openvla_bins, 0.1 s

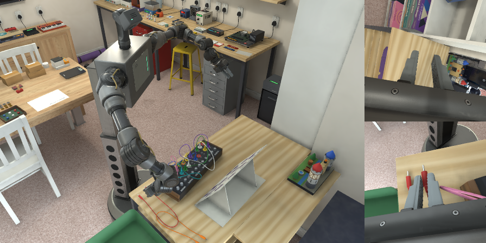R -191 372 1563, -48 27 84, 70 -46 55, 10. L 339 -325 2005, 69 67 28, 53 -21 -82, 24. Base. Camera 2115, -2 -79 -62

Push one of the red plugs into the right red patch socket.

133 119 116 129 133 120 0 128 128 128 128 128 128 56 128 128 128
